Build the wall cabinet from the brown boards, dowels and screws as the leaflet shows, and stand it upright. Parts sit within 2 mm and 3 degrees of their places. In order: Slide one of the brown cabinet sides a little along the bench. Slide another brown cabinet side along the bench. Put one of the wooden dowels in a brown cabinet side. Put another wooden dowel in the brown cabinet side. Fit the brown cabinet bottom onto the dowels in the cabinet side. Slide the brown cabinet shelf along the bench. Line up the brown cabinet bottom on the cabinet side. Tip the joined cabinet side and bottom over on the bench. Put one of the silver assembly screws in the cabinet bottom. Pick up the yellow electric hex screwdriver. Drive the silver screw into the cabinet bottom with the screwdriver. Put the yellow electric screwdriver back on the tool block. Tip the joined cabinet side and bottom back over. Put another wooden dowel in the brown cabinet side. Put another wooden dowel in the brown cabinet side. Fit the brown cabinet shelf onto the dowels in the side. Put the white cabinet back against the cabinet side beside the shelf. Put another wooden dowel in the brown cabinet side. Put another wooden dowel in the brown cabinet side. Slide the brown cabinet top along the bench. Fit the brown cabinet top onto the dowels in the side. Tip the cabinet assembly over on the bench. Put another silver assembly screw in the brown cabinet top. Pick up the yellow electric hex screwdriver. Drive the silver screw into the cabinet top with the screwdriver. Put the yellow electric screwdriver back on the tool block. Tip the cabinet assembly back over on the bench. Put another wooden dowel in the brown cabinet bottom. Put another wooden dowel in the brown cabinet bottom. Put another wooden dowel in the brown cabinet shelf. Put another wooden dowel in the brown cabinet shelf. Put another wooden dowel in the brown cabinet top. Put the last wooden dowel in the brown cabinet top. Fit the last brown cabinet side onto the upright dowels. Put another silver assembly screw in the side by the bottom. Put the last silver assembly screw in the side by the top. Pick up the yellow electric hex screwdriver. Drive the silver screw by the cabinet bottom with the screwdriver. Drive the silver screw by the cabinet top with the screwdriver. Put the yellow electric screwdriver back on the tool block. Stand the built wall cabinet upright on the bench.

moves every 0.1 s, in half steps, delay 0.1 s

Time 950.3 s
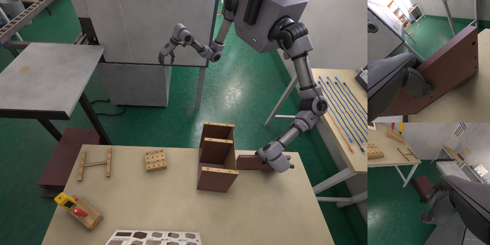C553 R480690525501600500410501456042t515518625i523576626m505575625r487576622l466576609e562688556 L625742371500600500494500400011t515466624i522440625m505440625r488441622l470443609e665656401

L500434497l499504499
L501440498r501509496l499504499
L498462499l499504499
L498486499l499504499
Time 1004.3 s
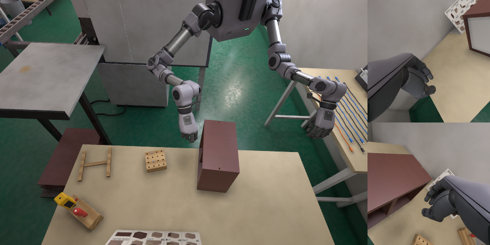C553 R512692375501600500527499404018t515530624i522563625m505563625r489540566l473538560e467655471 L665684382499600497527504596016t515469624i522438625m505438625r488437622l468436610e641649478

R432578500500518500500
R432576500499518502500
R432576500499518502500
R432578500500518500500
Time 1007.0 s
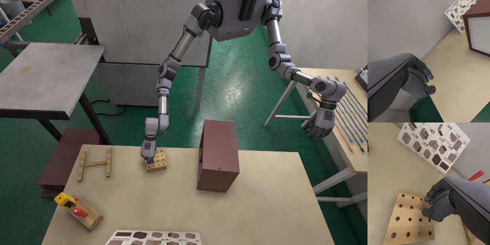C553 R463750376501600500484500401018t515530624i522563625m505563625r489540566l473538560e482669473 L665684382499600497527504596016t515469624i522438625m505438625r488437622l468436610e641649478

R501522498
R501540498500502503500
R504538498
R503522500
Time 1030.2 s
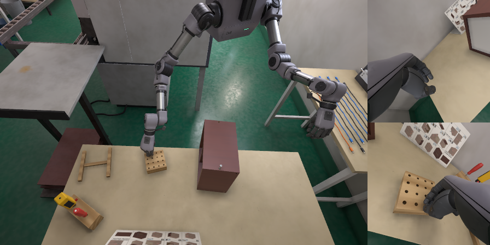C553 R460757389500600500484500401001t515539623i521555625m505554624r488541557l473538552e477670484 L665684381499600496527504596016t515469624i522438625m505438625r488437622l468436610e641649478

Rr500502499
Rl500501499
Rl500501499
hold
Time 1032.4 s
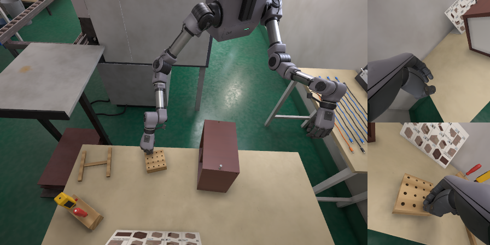C553 R460754390500600500484500401000t515541624i521553626m505552625r489540566l473537560e474668485 L665684382499600497527504596016t515469624i522438625m505438625r488437622l468436610e641649478

Rt500490500i501510500m500511500
hold
Rm500504500
hold
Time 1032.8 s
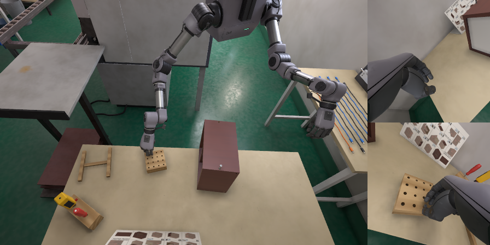C553 R460754390500600500484500401017t515531624i522563626m505563625r489540566l473537560e474668485 L665684382499600497527504596016t515469624i522438625m505438625r488437622l468436610e641649478

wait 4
R500502500
R500506500
R503510500
R503512500
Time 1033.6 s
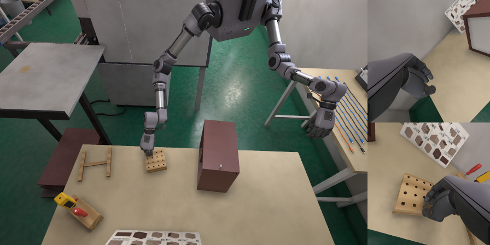C553 R460755390500600500484500401017t515531624i522563626m505563625r489540566l473537560e475669485 L665684382499600497527504596016t515469624i522438625m505438625r488437622l468436610e641649478

R500512500
R500512500
R501510498
Ri500501500
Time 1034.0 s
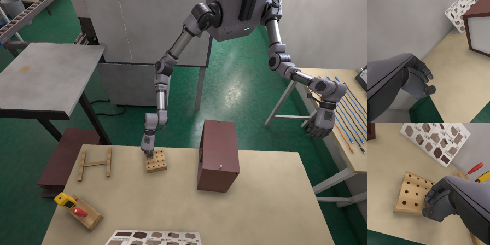C553 R460757389500600500484500401016t515531624i522561625m505563625r489540566l473537560e477670484 L665684382499600497527504596016t515469624i522438625m505438625r488437622l468436610e641649478

hold
Rt500501500i500501500
Rt500504500i500497500m500496500
Rt500505500m500495500
Rt501500500i500497500
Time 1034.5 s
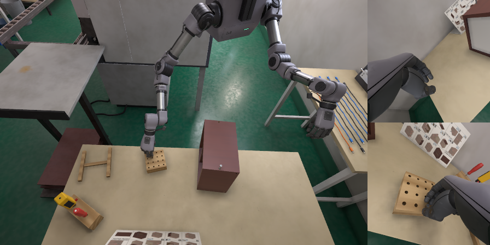C553 R460757389500600500484500401013t514532625i522560625m505560625r489540566l473537560e477670484 L665684382499600497527504596016t515469624i522438625m505438625r488437622l468436610e641649478

Ri500496500m500495500
Rt501500499i500495500m500495500
Rm500495500
R500506506t500501500i499494500m500495500
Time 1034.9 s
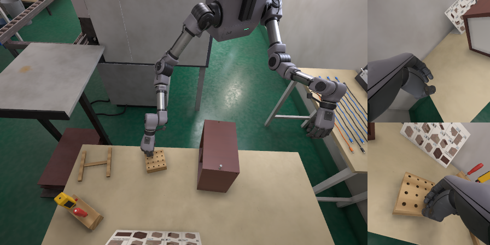C553 R460757389500600499484499401010t515531624i521557626m505554625r489540566l473537560e477670484 L665684381499600496527504596016t515469624i522438625m505438625r488437622l468436610e641649478

Ri499494500
Rt500504499i500498499m500499499
Rt501508498i500497498m500498498r500501499l500501498
Rr500500497l500500498
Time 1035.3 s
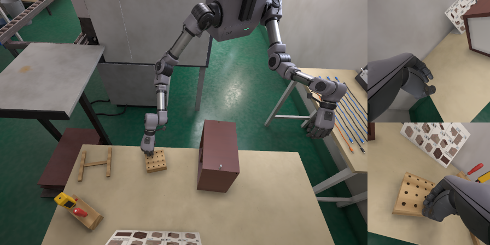C553 R460757389500600500484500401006t515532624i521553625m505553625r489540565l473537559e477670484 L665684382499600497527504596016t515469624i522438625m505438625r488437622l468436610e641649478

Rl500500497
Ri500498499r500500497l500500498
Rr500501498l500501498
hold
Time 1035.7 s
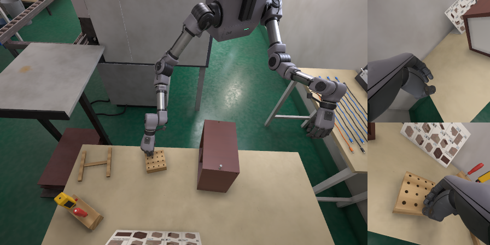C553 R460757389500600500484500401005t515533624i521554625m505553625r489540562l473538556e477670484 L665684382499600496527504596016t515469624i522438625m505438625r488437622l468436610e641649478

hold
Rt500506499r500500499l500501499
hold
Rt500505499
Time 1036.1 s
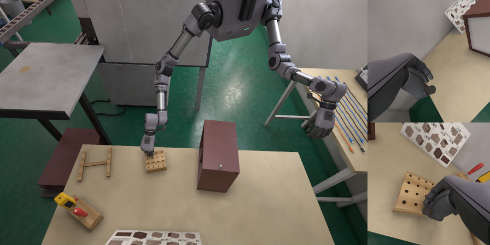C553 R460757389500600500484500401004t515534624i521555625m505553625r489541561l473539555e477670484 L665684381499600496527504596016t515469624i522438625m505438625r488437622l468436610e641649478

hold
hold
Rr500500501
Rl500499501
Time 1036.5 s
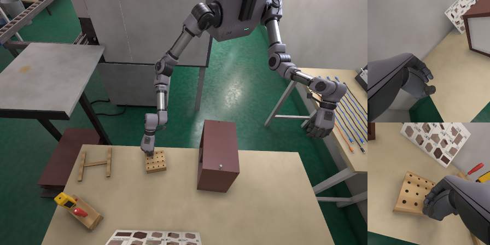C553 R460757389500600500484500401004t515535624i521555625m505553625r489541561l473539555e477670484 L665684381499600496527504596016t515469624i522438625m505438625r488437622l468436610e641649478

hold
hold
hold
hold
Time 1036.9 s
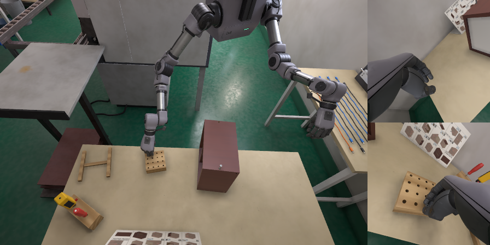C553 R460757389500600500484500401004t515535624i521555625m505553625r489541561l473538556e477670484 L665684381499600496527504596016t515469624i522438625m505438625r488437622l468436610e641649478

R499504504
hold
Rt501505499i500495499m500495499
Rt501506498m500495498r500500499l500500499
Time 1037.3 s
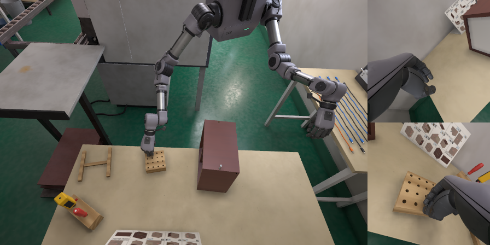C553 R460757389500600500484500401002t515536624i521554625m505552625r489541561l473538556e477670484 L665684382499600497527504596016t515469624i522438625m505438625r488437622l468436610e641649478

Rt501507498i500494498m500495498r500501498l500501498
Rt501509497i499494498m500494498
Rt501510497i499493498m500494498r500501498l500501498
Rt501512496r500501498
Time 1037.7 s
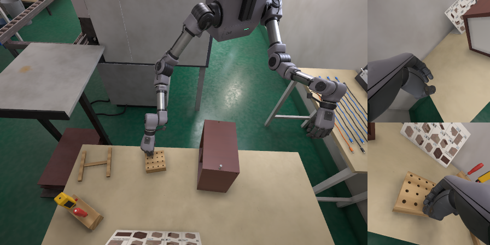C553 R460757389500600500484500401000t516538623i521552625m505549624r488542559l473539554e477670484 L665684382499600497527504596016t515469624i522438625m505438625r488437622l468436610e641649478

Rt500510497i499493498m500496498r500501498l500501498
R499502504i499493497r500500498
Rt501510497m500495498r500500498
R499500504i499493497m500495497l500500499
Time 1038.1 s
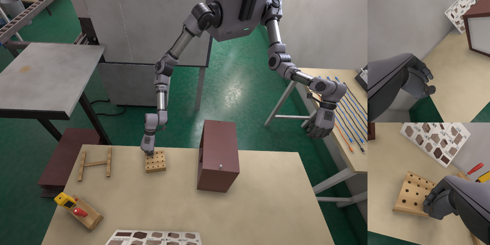C553 R460757389500600500484500401000t515539623i521551625m505548625r488542557l472540552e477670484 L665684382499600497527504596016t515469624i522438625m505438625r488437622l468436610e641649478

R500498503
R500496500t500508498i499494498m500496498
R500492500t501505498i500495498m500498499
R498490499
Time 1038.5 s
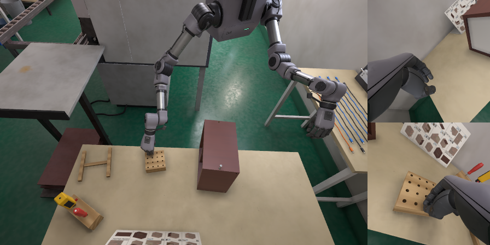C553 R460756390500600500484500401000t515540623i521551625m505547624r488543556l472540551e476669484 L665684382499600497527504596016t515469624i522438625m505438625r488437622l468436610e641649478

R500492500
R500492500t500506498
R500492500
R500492500
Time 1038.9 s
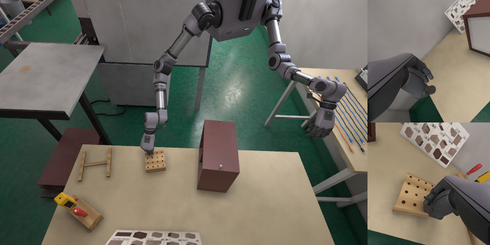C553 R460755390500600500484500401000t515539623i521551625m505547624r488543556l472540551e475668485 L665684382499600497527504596016t515469624i522438625m505438625r488437622l468436610e641649478

hold
hold
hold
R498488499
R498476499
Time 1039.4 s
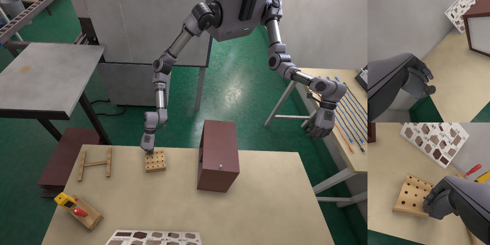C553 R460754390500600500484500401000t515539623i521551625m505547624r488543556l472540551e474668486 L665684382499600497527504596016t515469624i522438625m505438625r488437622l468436610e641649478

R497466500t501505499
R502458501i500495499m500498500
R512446495502496501500
R526438488502488501500
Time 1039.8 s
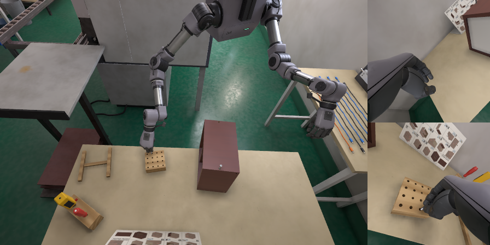C553 R460746390499600500484500401000t516539623i521552626m505546624r488543556l472540551e467661488 L665684382499600497527504596016t515469624i522438625m505438625r488437622l468436610e641649478

R552436478503478503500t500507498i500494498m500499499
R572440474505468507500t501508497
R582444477506466505500i499493497m500498498
R584440481506464505500t501509497
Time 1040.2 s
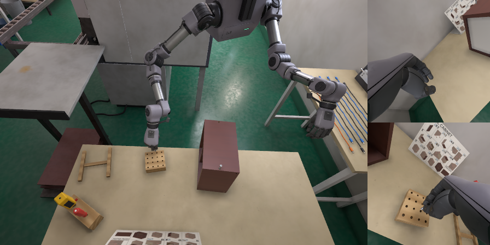C553 R472732385495600502503502400000t516539623i521551626m505546624r488543556l472540551e463656484 L665684382499600497527504596016t515469624i522438625m505438625r488437622l468436610e641649478

R580438486508464506500m500496498
R580436489508464506500m500497499
R580434492506464505500
R579434496505464504500
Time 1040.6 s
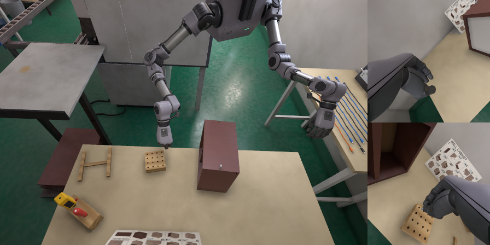C553 R490719382490599505529508404000t516540623i521551625m505545624r488543556l472540551e463654479 L665684382499600497527504596016t515469624i522438625m505438625r488437622l468436610e641649478

R578432497503464503500
R577428499502464504500
R571428502500464503500
R573426504499464502500t500506498
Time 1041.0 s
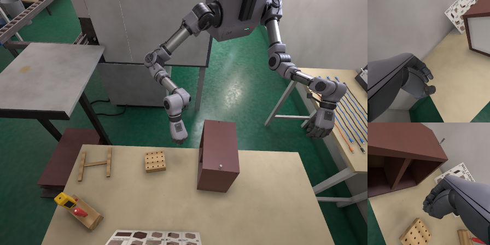C553 R506704382485599503553511416000t516540623i521551625m505545623r488543556l472540551e466654473 L665684382499600497527504596016t515469624i522438625m505438625r488437622l468436610e641649478

R569428505499464502500t500507498
R568432510500464500500t500507498
R568436515498464499500
R567442520497464497500m500498499
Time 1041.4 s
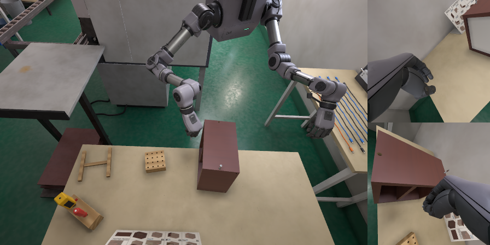C553 R521689383484599498573510433000t515541623i521550625m505544623r488543556l472540551e470656467 L665684382499600497527504596016t515469624i522438625m505438625r488437622l468436610e641649478

R568448525498464496500
R566454530500464494500
R566466537504464493500
R566478542505464491500
